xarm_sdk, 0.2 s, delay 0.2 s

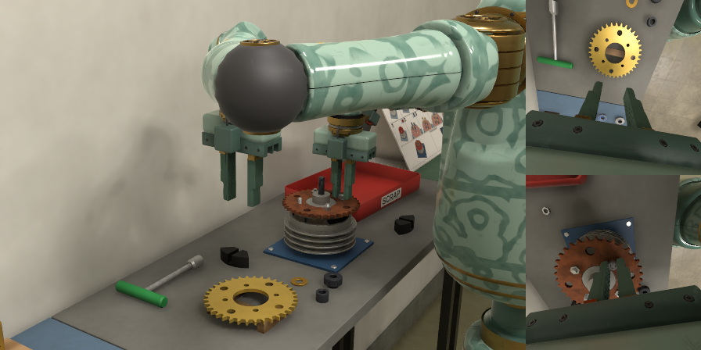R 358 -25 957, 0 1 -100, -100 -7 0, 12. L 359 306 1051, 0 0 -100, -100 1 0, 34. Base. Camera -196 1081 1402, 53 -79 -32, -83 -56 0
right.set_servo_cartesian([358.2, -24.6, 957.1, -179.7, 0.5, -86.2])
right.set_gripper_position(95)
left.set_servo_cartesian([359.2, 305.6, 1051.3, -179.7, -0.1, -90.6])
left.set_gripper_position(261)
base.move(0.0, 0.0, 0.0)

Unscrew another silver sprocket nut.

right.set_servo_cartesian([358.6, -24.5, 956.7, -179.7, 0.5, -86.3])
right.set_gripper_position(210)
